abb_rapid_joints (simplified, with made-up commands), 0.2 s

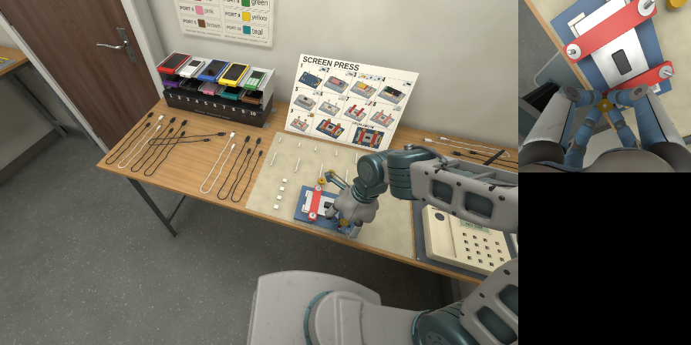R joints 91 -116 9 125 0 46 109, 334 -39 55, 0 0 -100, 10 -100 0, 19, tips 0 -19 157, 20 0 157, 0 20 156, -19 0 157. Torso joints 529. Base. Camera 13 173 689, 59 8 -80, 13 -99 0
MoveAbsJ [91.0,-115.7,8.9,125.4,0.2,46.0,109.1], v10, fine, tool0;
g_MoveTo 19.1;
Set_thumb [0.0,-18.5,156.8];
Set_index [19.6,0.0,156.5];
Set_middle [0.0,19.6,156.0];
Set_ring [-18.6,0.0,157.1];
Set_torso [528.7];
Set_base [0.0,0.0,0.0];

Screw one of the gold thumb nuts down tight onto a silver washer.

MoveAbsJ [93.2,-117.1,9.7,123.9,-0.1,46.7,139.0], v50, fine, tool0;
g_MoveTo 4.5;
Set_thumb [0.0,-4.6,149.9];
Set_index [-0.4,-2.0,145.5];
Set_middle [0.0,1.8,146.1];
Set_ring [3.4,-2.0,145.1];
